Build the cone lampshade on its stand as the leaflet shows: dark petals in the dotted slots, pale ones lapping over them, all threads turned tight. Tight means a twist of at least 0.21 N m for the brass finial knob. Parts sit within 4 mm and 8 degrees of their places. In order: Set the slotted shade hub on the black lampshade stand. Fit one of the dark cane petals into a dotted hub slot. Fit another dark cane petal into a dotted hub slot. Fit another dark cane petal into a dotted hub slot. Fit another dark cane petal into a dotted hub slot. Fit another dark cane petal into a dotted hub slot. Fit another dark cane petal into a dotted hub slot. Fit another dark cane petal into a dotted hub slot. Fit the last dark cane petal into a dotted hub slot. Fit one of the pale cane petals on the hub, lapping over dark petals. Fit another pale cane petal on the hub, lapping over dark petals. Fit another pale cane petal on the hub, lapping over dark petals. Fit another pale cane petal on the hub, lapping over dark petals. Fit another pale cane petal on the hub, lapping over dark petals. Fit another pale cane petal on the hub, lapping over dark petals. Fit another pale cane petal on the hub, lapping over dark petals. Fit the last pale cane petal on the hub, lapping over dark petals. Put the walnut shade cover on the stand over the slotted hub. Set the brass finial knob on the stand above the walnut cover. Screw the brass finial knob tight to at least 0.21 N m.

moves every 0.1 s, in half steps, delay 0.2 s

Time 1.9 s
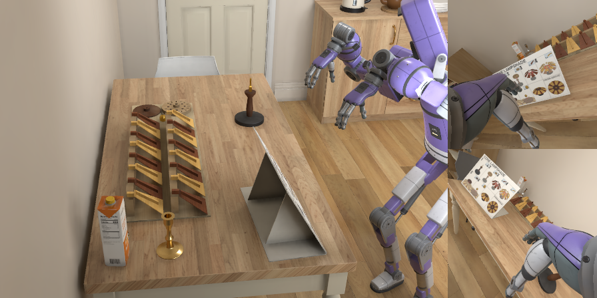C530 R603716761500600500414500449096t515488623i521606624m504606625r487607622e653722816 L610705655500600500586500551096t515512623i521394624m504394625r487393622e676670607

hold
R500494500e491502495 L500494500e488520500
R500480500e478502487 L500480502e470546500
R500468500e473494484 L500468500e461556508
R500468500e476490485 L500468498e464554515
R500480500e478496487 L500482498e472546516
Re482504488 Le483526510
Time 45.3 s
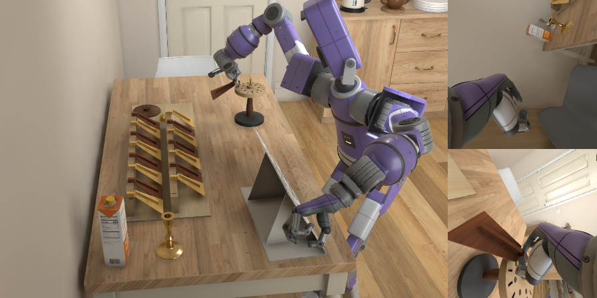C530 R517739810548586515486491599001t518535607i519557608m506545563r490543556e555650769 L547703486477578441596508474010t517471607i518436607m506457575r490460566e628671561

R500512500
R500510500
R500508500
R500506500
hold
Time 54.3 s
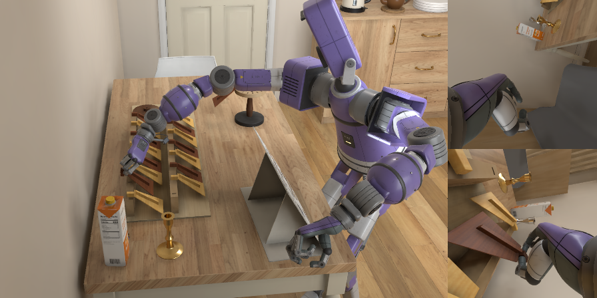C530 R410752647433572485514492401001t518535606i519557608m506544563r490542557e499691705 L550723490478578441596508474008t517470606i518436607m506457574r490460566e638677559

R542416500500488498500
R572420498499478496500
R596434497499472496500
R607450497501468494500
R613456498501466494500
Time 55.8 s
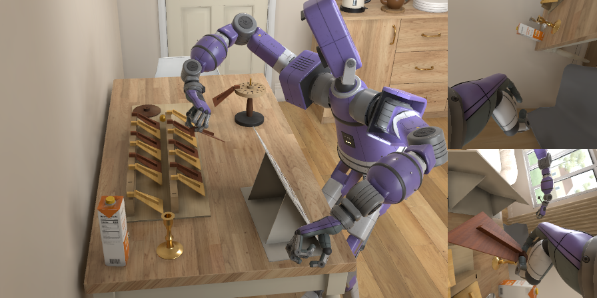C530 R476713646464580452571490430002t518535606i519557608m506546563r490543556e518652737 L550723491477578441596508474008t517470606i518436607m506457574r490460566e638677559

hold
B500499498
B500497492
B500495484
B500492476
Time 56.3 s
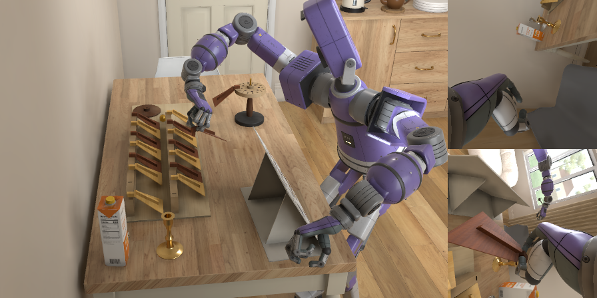C530 R475713648464580452570490430002t518535606i519557608m506546563r490543556e518652738 L548723491477578441596509473008t517470606i518436607m506457574r490460566e637677559

B500489468
B500486460
B499484452
B499481445
B499479438
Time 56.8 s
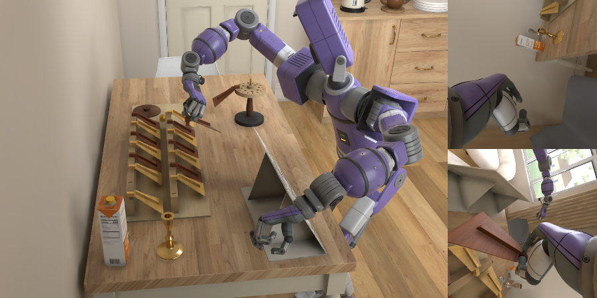C530 R468713669459580457562490422002t518535606i519557608m506546563r490543556e521652751 L524723505471578444592508463008t517470606i518436607m506457574r490460566e622677562

B499477433
B499476430
B499475426
B498473421
B498472418
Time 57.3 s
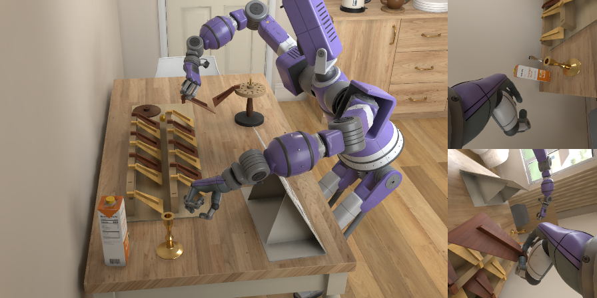C530 R463713723448580469539490408002t518535606i519557608m506546563r490543556e537652790 L471723550457578454579508439008t517470606i518436607m506457574r490460566e579677579

B498472417
B498473418
B498473418
B499473419
B499473423
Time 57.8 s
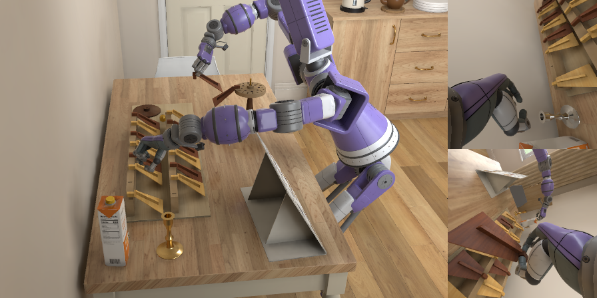C530 R474713783441580487508490401002t518535606i519557608m506546563r490543556e566652825 L429723617445578470556508418008t517470606i518436607m506457574r490460566e541677611

B499474425
B499476429
B499477432
B499479438
B499481444
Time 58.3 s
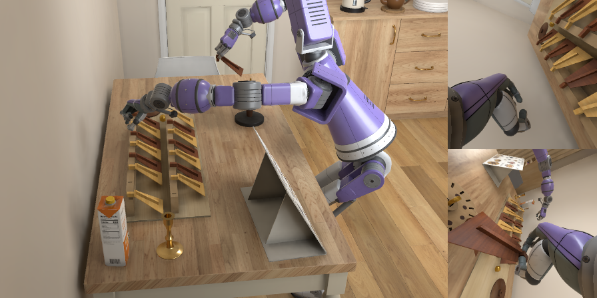C530 R500713832440580503481490402002t518535606i519557608m506546563r490543556e599652847 L411723685439578486532508405008t517470606i518436607m506457574r490460566e516677648

B499483450
B499486457
B500489466
B500491474
B500494482
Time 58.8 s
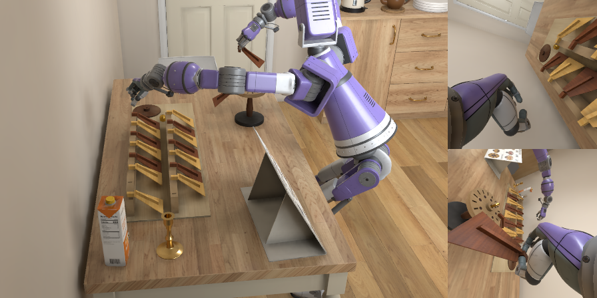C530 R523713859442580514464489407002t518535606i519557608m506546563r490543556e623652856 L409723729437578497514508401008t517470606i518436607m506457574r490460566e506677675

B500497491
hold
hold
hold
hold
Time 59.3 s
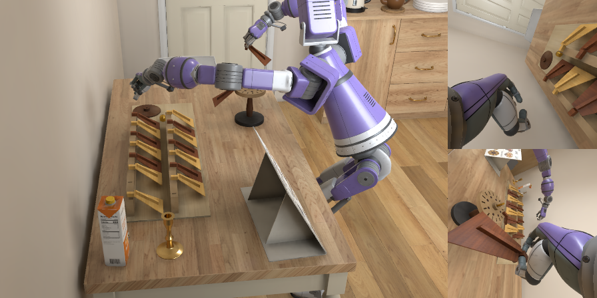C530 R528713863442580516461490409002t518535606i519557608m506546563r490543556e628652857 L409723738437578500511508401008t517470606i518436607m506457574r490460566e505677680

hold
R510464511498502500500 L502514500
R523430523496506503500 L504532499
R554428539490514503500 L504568499
R584452553482520504500 L504602501
R602496552473520506500 L506620501
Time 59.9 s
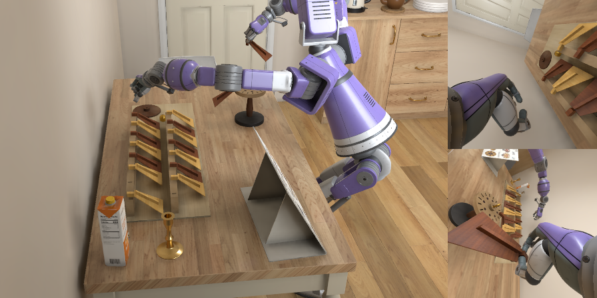C530 R531703867442580516458487410002t518535606i519557608m506546563r490543556e634650855 L410727738437578500511508401008t517470606i518436607m506457574r490460566e504680680

R600542535465516507500 L504616501500498500500
R565580491459506508500 L498594500
R530598451459494508500 L494570499
R495588422465482507500 L494542499
R475568405473474506500 L496524501
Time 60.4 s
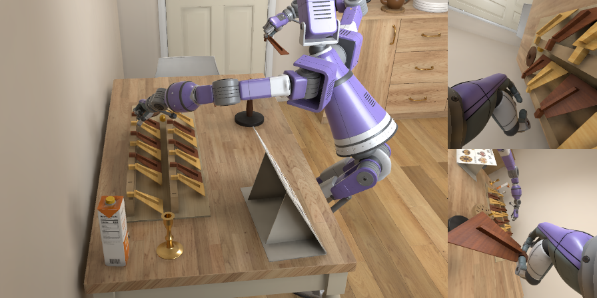C530 R553711872438578500449459424002t518535606i519557608m506546563r490543556e654667857 L411756738437578499512508401008t517470606i518436607m506457574r490460566e503696682

R467542406482472502500e476568528 L498510500
R470520417490474501500e469538521
R473510419496474503500e458494514
R470502401503466504500
R472490385513458504500
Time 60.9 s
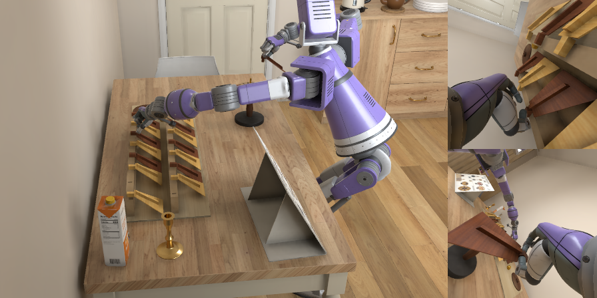C530 R547723850438574473466444424002t518535606i519557608m506546563r490543556e649681863 L410760738437578499512508401008t517470606i518436607m506457574r490460566e502699683

R483478381529454504500
R499480391545454504500
R513516419555462504500
R519558451553474505500
R515574476535484503500
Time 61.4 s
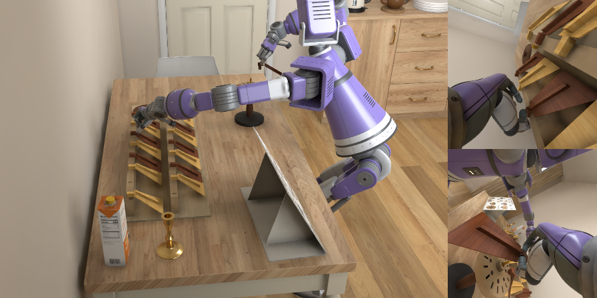C530 R543721818449580469503466406002t518535606i519557608m506546563r490543556e629661861 L410760738437578499512508401008t517470606i518436607m506457574r490460566e502699683

R509570491514492502500
R504548499504498501500
R504526501
hold
hold
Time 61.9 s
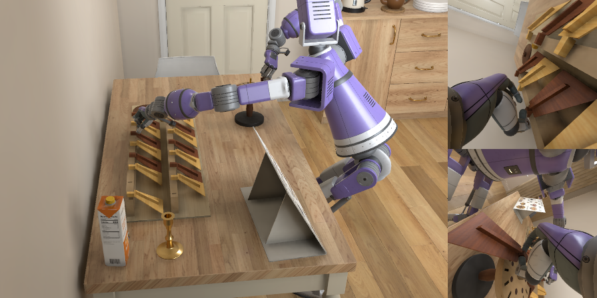C530 R546738814450584482514487402002t518535606i519557608m506546563r490543556e624660862 L410760738437578499512508401008t517470606i518436607m506457574r490460566e502699683

hold
hold
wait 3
R498504498502500498500 L490510499
R497508496503502495500 L482520501
R498510498 L480526501
